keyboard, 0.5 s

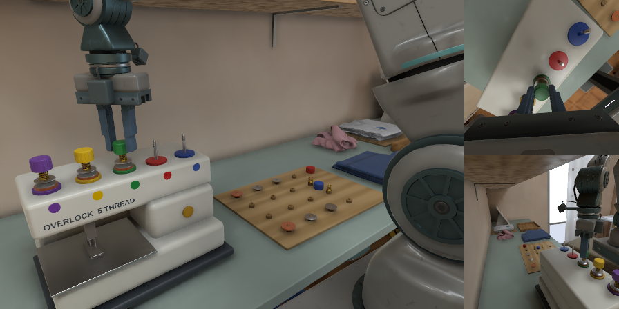R -197 164 522, 0 100 0, 98 0 -20, 27. Base. Camera 418, -1 34 94, 100 2 0

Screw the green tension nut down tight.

> e55 x9
